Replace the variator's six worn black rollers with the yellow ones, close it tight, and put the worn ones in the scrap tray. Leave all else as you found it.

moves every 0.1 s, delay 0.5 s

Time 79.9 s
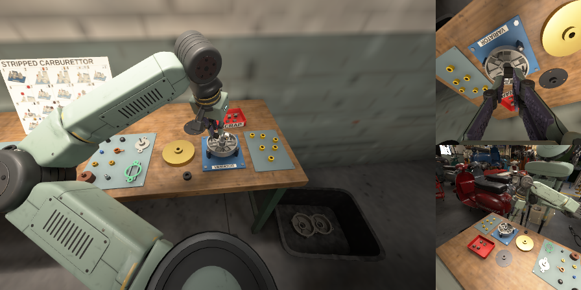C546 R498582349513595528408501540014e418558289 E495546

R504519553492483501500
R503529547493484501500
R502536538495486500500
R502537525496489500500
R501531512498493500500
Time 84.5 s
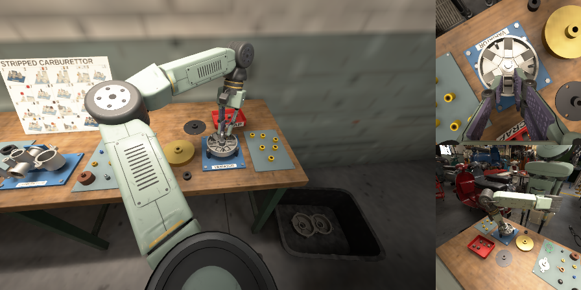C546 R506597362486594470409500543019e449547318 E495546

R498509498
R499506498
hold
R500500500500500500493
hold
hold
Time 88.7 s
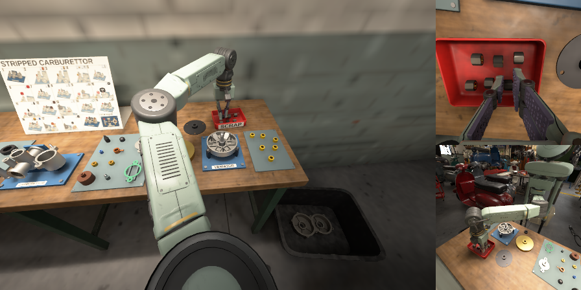C546 R505612407500600499402500482014e462556328 E495546

R501499500
R501495500
R500483500
R503473497499499500510
R519477487494492499500e513487500
R536489477489485497500
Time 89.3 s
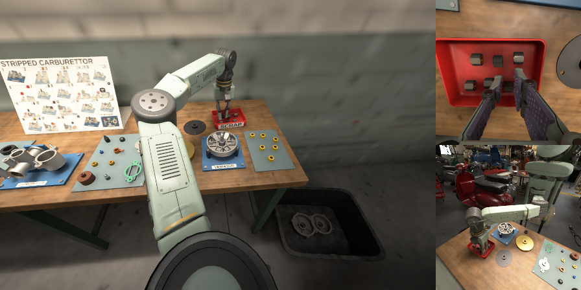C546 R505612407500600500402500482019e462556328 E495546

R545497472485480494500
R545500470482477492500
R544501469481475490500
R544502469482475488500
R544503469483474486500
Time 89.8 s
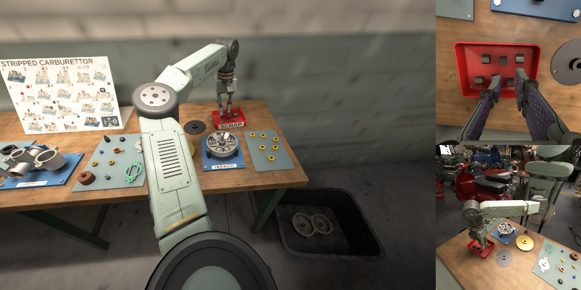C546 R509603405501600496403500477026e465552329 E495546

R544502468484474484500
R543501468487476483500e468518491
R541502469489479484500e469516489
R535507474492483487500
R523511483495488491500
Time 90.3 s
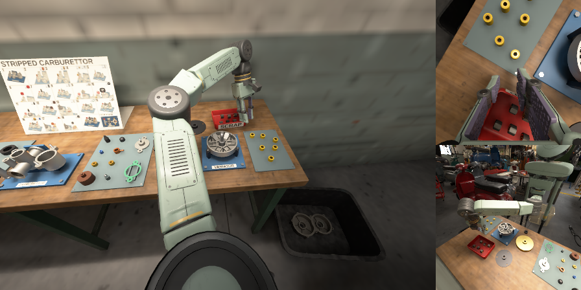C546 R533602388523593470421500439029e469556331 E495546

R512508491497494494500
R503503497499498497500
hold
hold
R500509501
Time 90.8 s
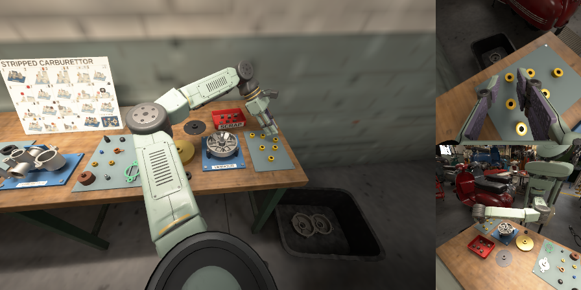C546 R555605371559574468452500412029e455565328 E495546

R499517501
R499514500
R499507500500500500488
R500503500
hold
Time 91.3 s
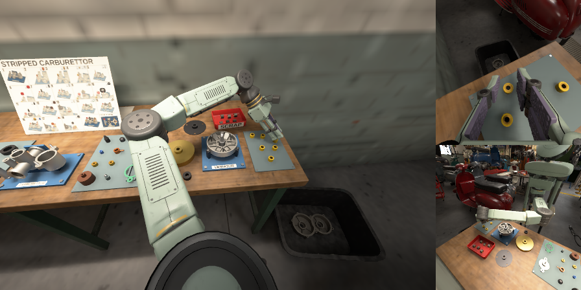C546 R558607369564571470457500410029e453568326 E495546

hold
R500500500501500501500
R500498500502500504500
R501496499504500509500
R503496498507500516500
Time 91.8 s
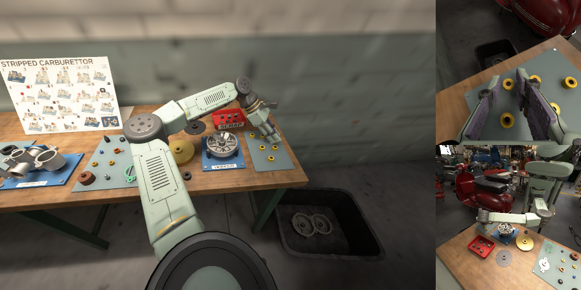C546 R558612369564570470457500410023e452572327 E495546

R505496497510500522500
R505497497511500525500
R505498498512500525500e535460502
R504500498512500525500e536474504
R504500498511500525500e537488507
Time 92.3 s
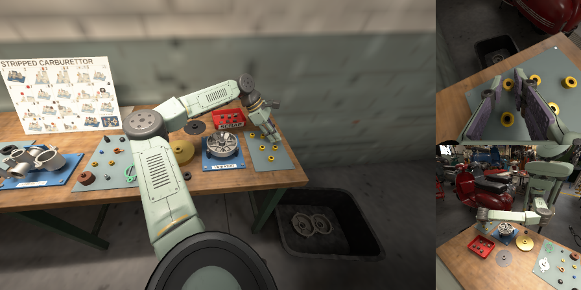C546 R558612369559576472457500410019e454567327 E495546

R505501498511500525500e540496509
R505502498512500525500e541501509
R504505498512500526500e543501507
R503506498511500523500e544498504
R503505499507500515500e529498501
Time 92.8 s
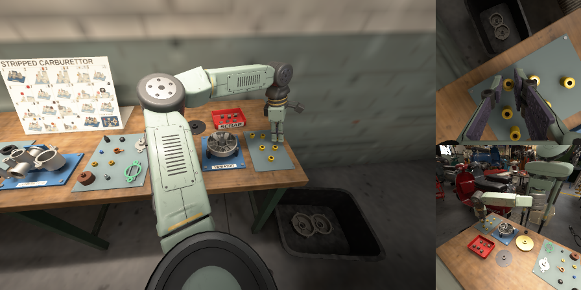C546 R561610368520597490457500410019e470547328 E495546

Re512499500
R501502499
R501502499500500500505
hold
hold
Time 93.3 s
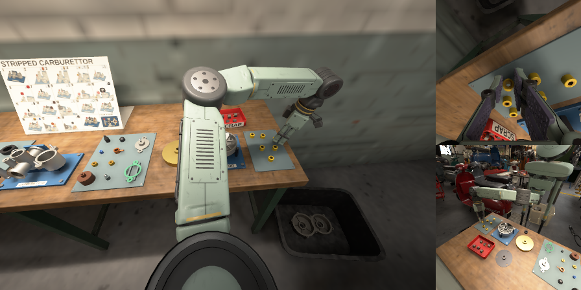C546 R563612367475596512457500410019e492545332 E495546

hold
R500499500500501500500
R500492500500508500500
R499484500500517500500
R498486499500530500500
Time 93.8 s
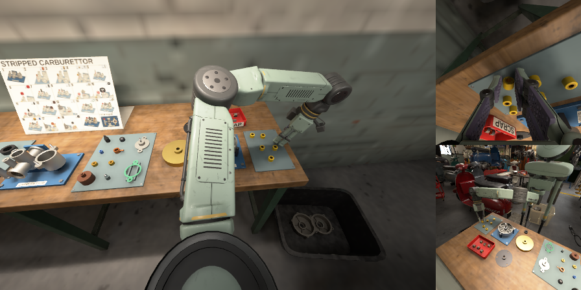C546 R564613366470594514457500410025e496545332 E495546

R499492499499541500500e472508501
R498496500499546500500e466514502
R498497501500547500500
R498497502500547500500
R498498503500546500500
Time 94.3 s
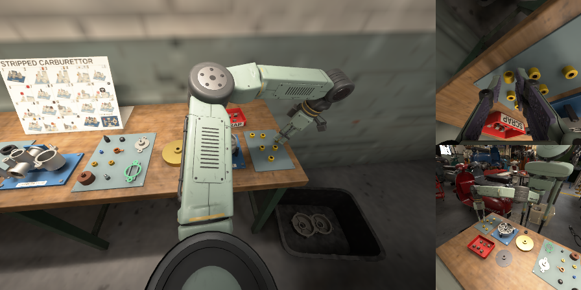C546 R563609366473594519442500419024e494543331 E495546

R497499505499547500500
R497500506500544500500
R498500504500528499500
R500500501500510500500
hold
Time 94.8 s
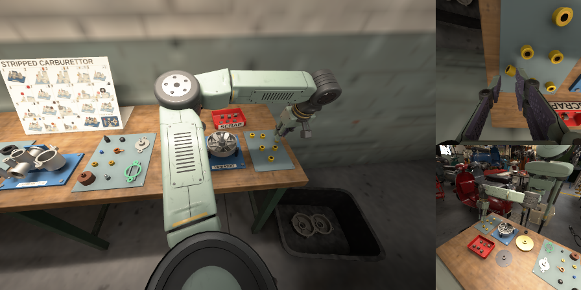C546 R562607367497594533400500492024e477547331 E495546

R500500500500500500500
hold
R500501500
R500506500
R500511500
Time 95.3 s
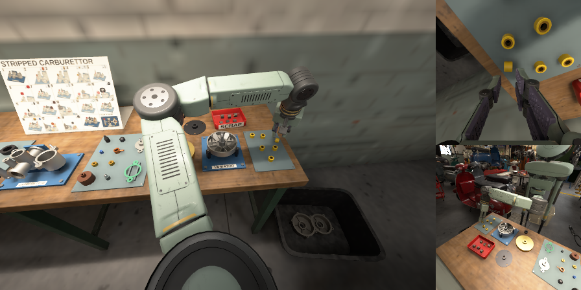C546 R562606368514594530410500543024e465553329 E495546

R500510500
R501507500
hold
R500501500500500500487
hold
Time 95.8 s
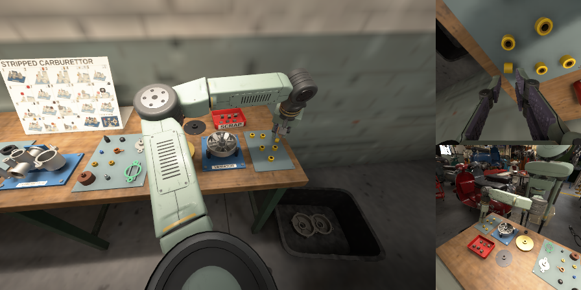C546 R561608368514595529410500543024e465554329 E495546

hold
hold
hold
hold
R500498500
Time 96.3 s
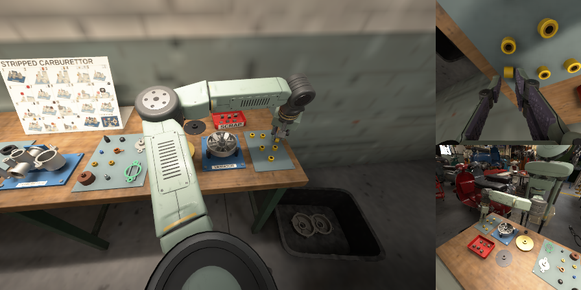C546 R562611369514594530409500543023e465555329 E495546

R499486500
R498471499
R491457497
R483451493
R471457489
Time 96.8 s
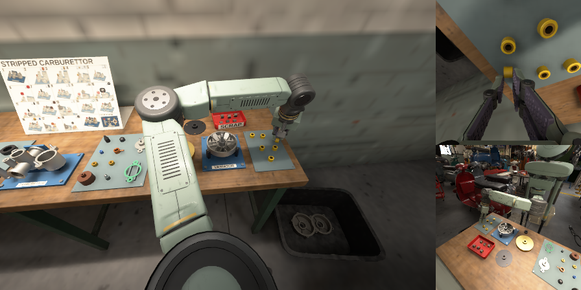C546 R562611369514594530409500543015e465555329 E495546

R461466485
R453476482e461498476
R449485480
R447493480
R446497480
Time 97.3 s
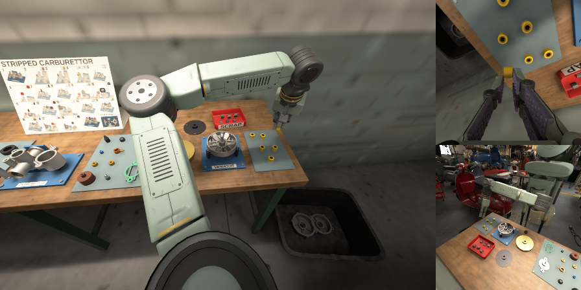C546 R556591366514594530410500543015e462547326 E495546

R446500479
R446501479
R447501479
R449504481
R464519490
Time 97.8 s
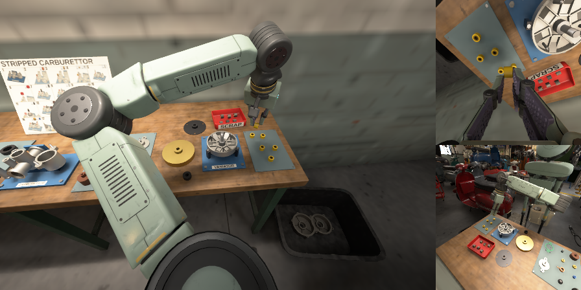C546 R530581357515594530410500543015e441546312 E495546

R479535499
R494538505
R501532506
R502518504
hold
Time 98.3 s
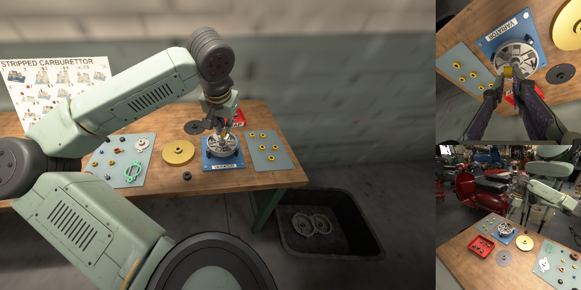C546 R502582346514594530409500542015e420556291 E495546

R500500500
hold
hold
R500503501
R501506501
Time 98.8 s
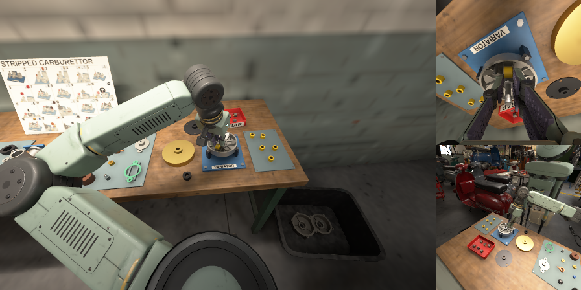C546 R499598348514595530410500543014e416566287 E495546

R501508501
R501507502
hold
R500501500
hold
hold
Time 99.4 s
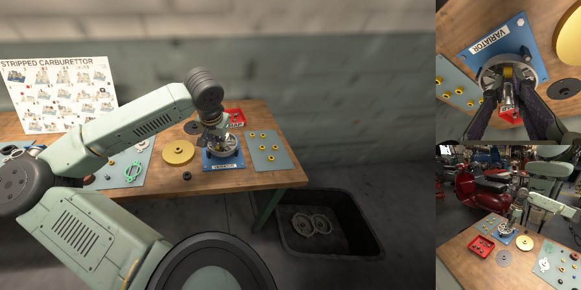C546 R500599349514594530410500543014e416567287 E495546

R500500500499500500510
R500500500499500500504
hold
R499498500
R499490498
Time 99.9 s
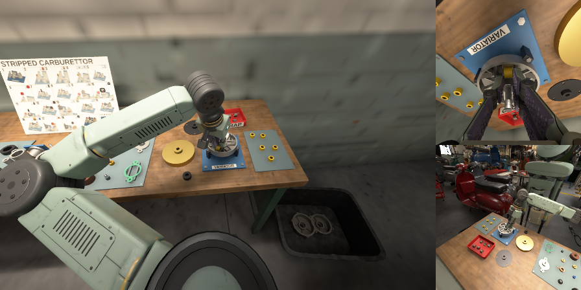C546 R500601349514594530409500543014e416568288 E495546

R498478495
R497466491
R497456489499499501500
R510461491493498503510
R535480495485497506500
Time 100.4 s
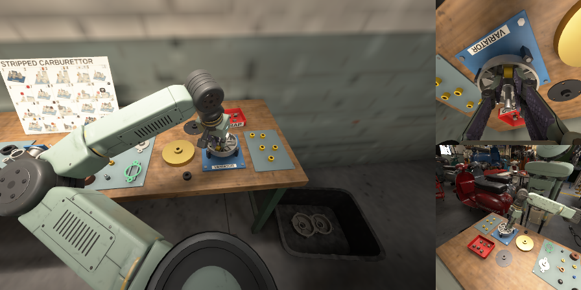C546 R500600349514595529410500543019e416567288 E495546

R551495499479495509500
R555502501475494510500
R551506501474494509500
R549509501474494509500
R546514501474493508500
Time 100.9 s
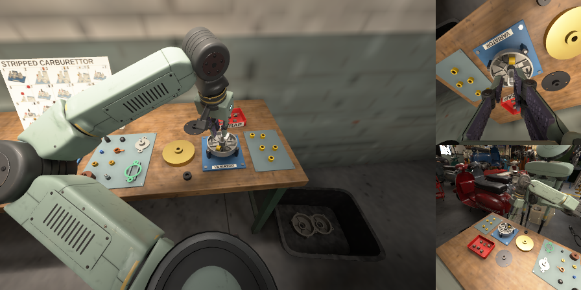C546 R502582345511597523409501541020e419556289 E495546

R544520501474493507500
R540529501474494506500
R535539501474494506500e549527525
R525542501478495505500e538522516
R513535501486496502500e523517510
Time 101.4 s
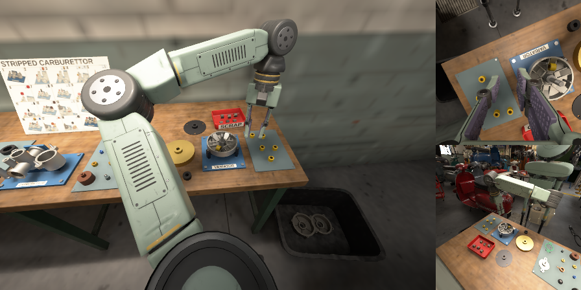C546 R530584344492597475405500530029e452542318 E495546

R505526501492497501500e512510505
R501511501497499500500e504501501
R500502500
hold
hold
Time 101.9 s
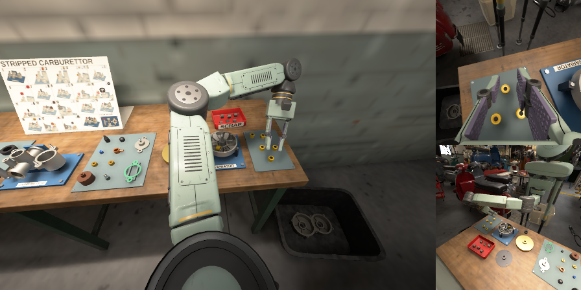C546 R548602345487574434402499519029e480554333 E495546

R500508500
R500516500
R500514500
R500507500500500500488
hold
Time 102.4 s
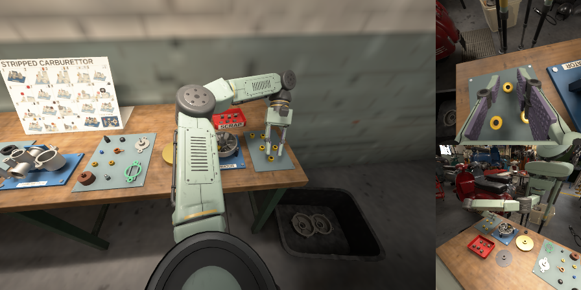C546 R549607345487570430402500518029e484557335 E495546

R500501500
hold
R500500500501500500500
R500498500505500499500
R500497499510500498500
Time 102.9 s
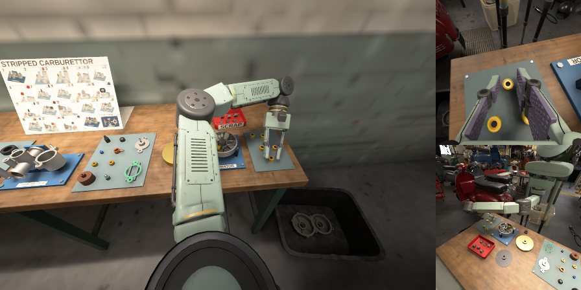C546 R549612345487570430402500518026e484560335 E495546

R500496497517500497500e481474489
R499496495523500496500
R499497494526500496500
R499498494527500495500e469484484
R499499495526500495500e468501489
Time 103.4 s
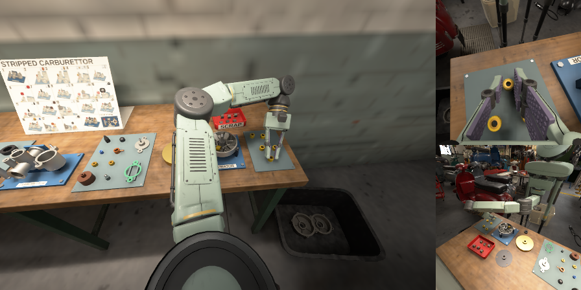C546 R549612345488574434402500518019e482559335 E495546

R499500496526500495500e471506491
R500501496526500495500e475508492
R500502495527500495500e478509493
R499504496527499495500e482503492
R499506496525499496500e488502495
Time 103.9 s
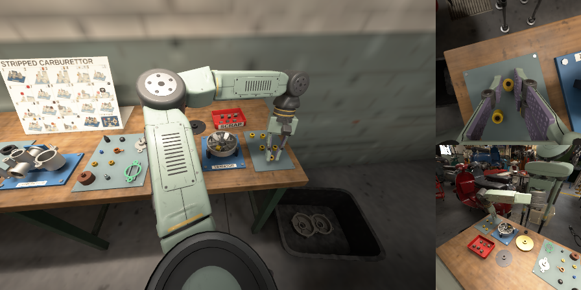C546 R549610342495596473402500518019e469545327 E495546

R500505497514500498500e494508500
R500502499504500499500e498511503
R500502500e499509503
R500502499500500500505
hold
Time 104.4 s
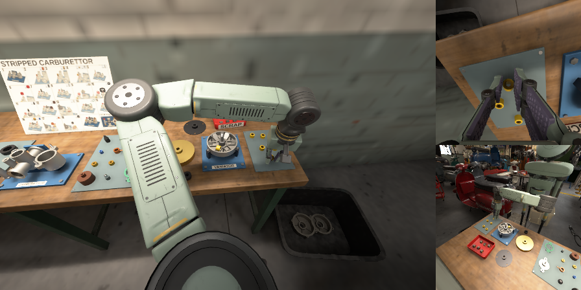C546 R548612340504597524401500517019e456548323 E495546

hold
hold
R500499500
R500492501497494501500
R500485501494486501500
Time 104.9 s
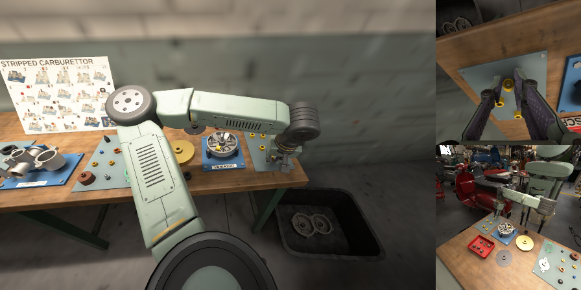C546 R548613339506594532401500517023e454552323 E495546

R501487501490476500500
R502492502486467499500
R502496503484463496500
R501497503485461494500
R500497503486461492500
